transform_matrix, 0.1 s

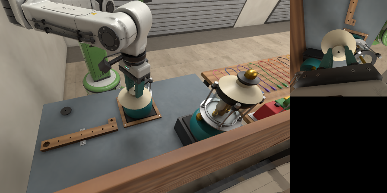R 814 -92 295, 1 -1 -100, -98 -17 0, 38. Base. Camera 1107 -257 637, -54 39 -75, 55 83 4
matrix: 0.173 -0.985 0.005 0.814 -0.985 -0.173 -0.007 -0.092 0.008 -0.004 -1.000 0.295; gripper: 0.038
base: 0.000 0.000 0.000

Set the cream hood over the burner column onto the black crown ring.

matrix: 0.174 -0.985 0.000 0.776 -0.985 -0.174 -0.003 -0.064 0.003 0.001 -1.000 0.343; gripper: 0.033
